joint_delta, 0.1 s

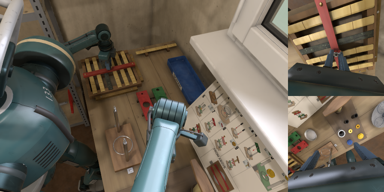R joints 118 17 -106 97 -64 80 -105, 416 -18 272, 0 0 -100, 0 -100 0, 110. L joints -40 36 56 119 56 -107 152, 171 533 66, 0 0 -100, 15 99 0, 16. Torso joints 392. Base. Camera 364 -245 845, 0 60 -80, 100 2 1

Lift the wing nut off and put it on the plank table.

R500500500500500500500500 L473525518508535503520484 B500500500
